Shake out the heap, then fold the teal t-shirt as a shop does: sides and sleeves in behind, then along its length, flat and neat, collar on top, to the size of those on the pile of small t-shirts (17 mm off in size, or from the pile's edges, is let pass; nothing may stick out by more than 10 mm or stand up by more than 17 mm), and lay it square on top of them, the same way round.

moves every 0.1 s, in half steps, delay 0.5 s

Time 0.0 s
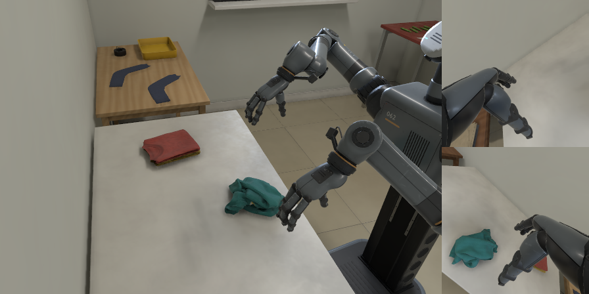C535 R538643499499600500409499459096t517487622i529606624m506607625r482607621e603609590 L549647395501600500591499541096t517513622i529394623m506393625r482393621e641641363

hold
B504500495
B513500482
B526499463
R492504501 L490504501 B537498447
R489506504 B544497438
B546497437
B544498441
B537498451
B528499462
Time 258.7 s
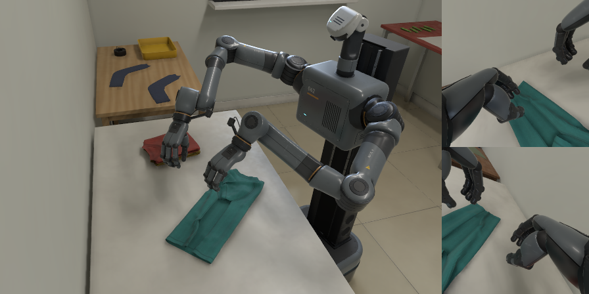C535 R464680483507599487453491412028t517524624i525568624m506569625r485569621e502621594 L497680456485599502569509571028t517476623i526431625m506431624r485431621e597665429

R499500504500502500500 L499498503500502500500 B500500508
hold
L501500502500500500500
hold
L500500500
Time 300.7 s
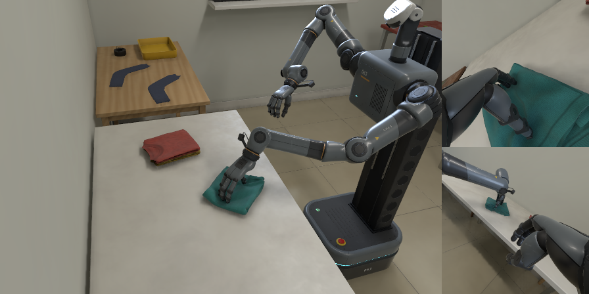C535 R567694593489593465425469442029t517524623i526570625m506569624r485570621e627610688 L512715487498600498572503569096t517514622i528400625m506393625r482393621e621676499

L506504513500506500500t500499500
L509504514500508500500
L510502518500510500500i500502501m500500501
L511504522501510497500t500499500i500503501
L510504524501510497500m500500501
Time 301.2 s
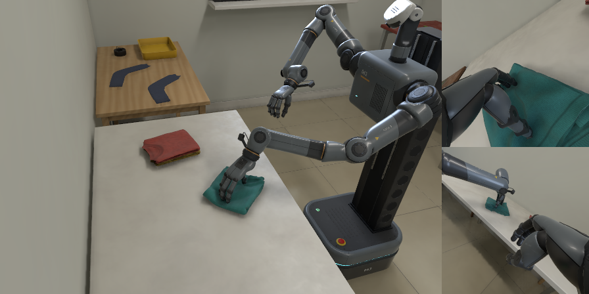C535 R567694593489593465425469442029t517524623i526570625m506569624r485570621e627610688 L512715488498600498572503569096t517513621i528402625m506393625r482393621e621677499

L511502526500510500500t500498500
L513502525500512500500e513512489
L512504523500512500500t500498501
L509504522500512500500t501497501
L510502524500512500500
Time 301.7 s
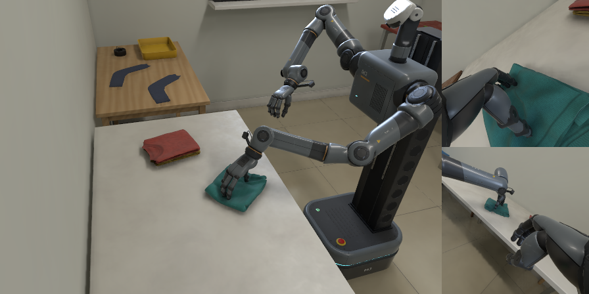C535 R567694593489593465425469442029t517524623i526570625m506569624r485570621e627610688 L514715492498600498578503563096t517512622i528403626m506393624r482393621e623680498

L509504522502510499500t501499500i500501500
L508504518501508497500
L506504513499506498500
L505504509500504500500
hold
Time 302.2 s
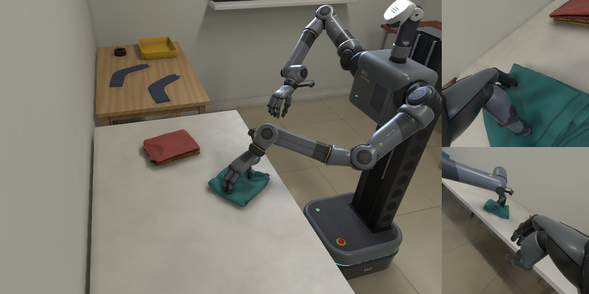C535 R567694593489593465425469442029t517524623i526570625m506569624r485570621e627610688 L517715499497600498584503554094t517509622i528404626m506393625r482393621e627683496

Lm500500499
hold
hold
hold
Lt501500500m500500501
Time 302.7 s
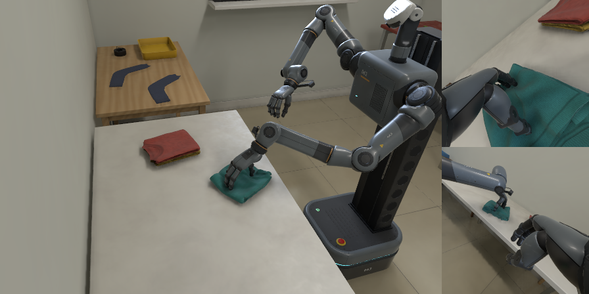C535 R567694593489593465425469442029t517524623i526570625m506569624r485570621e627610688 L519715503498600499587503548094t517508622i528404626m506393625r482393621e628685496

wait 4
Li500502501
hold
hold
Li500502500
Li500501500
Li500500499m500500499
Li500499500
hold
hold
Lm500500501
hold
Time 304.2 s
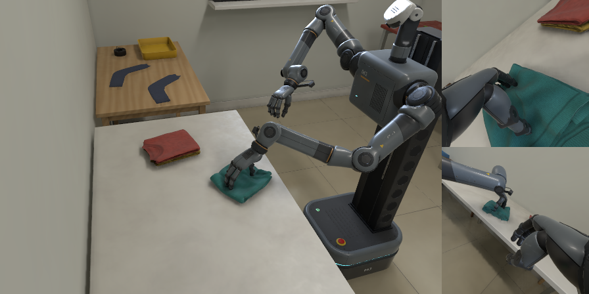C535 R567694593489593465425469442029t517524623i526570625m506569624r485570621e627610688 L519715503498600499588503548094t518509622i528404626m506393625r482393621e628685496

hold
Li500499499
hold
Li500498499
L500502500i500499500
hold
Li500501500
Li500502500
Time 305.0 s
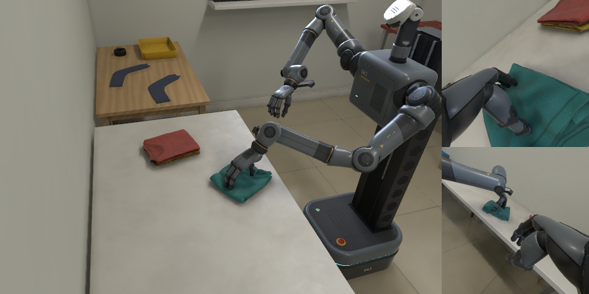C535 R567694593489593465425469442029t517524623i526570625m506569624r485570621e627610688 L519715503498600499588503548095t518509622i528403626m506393625r482393621e628685496

hold
Li500502501m500501500
Li500503501
Lt500499500
hold
Li500503501
hold
Lt500499501
Li500502500m500500499
Li500501500
Lt501500500
Lm500500501
Li500501500m500500501
Li500501500
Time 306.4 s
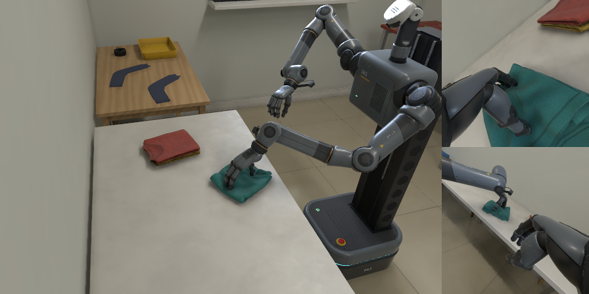C535 R567694593489593465425469442029t517524623i526570625m506569624r485570621e627610688 L519715503498600499588503548094t517509622i528404626m506393625r482393621e628685496

Li500499500
Li500499500
Li500501500
L500504500i500501500
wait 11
Li500502501
hold
Lt500499500i500502500
Li500501500
Li500500499
hold
hold
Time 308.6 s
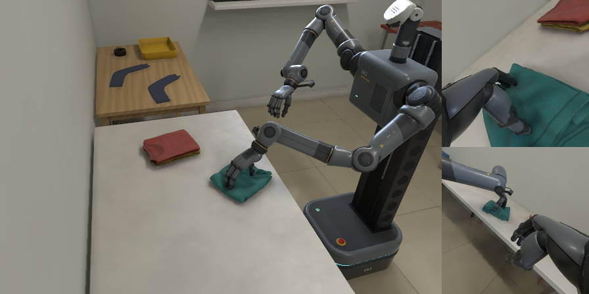C535 R567694593489593465425469442029t517524623i526570625m506569624r485570621e627610688 L519715503498600499588503548094t518509622i528403626m506393625r482393621e628685496

Li500501501
Li500503501
Li500502501
hold
hold
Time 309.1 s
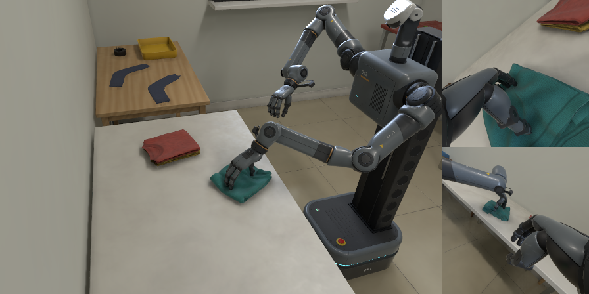C535 R567694593489593465425469442029t517524623i526570625m506569624r485570621e627610688 L519715503498600499588503548094t517508622i528403625m506393625r482393621e628685496

hold
Lm500500499
Li500501500
Li500500499
Lm500500501
Lm500500501
Li500501501
Li500502501
Li500503501
